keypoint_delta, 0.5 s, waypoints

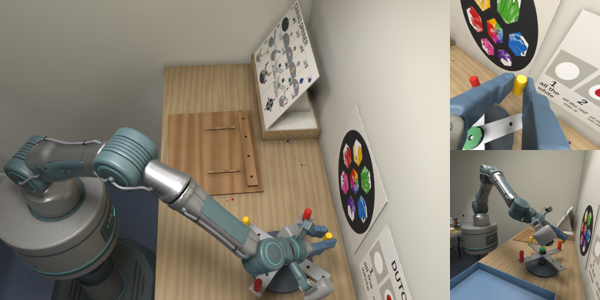R 280 1040 470, 77 51 38, 44 0 -90, 20. Base. Camera 1260, 0 80 60, 100 0 0

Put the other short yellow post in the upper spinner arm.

R520566451509508472490508507 B500500500
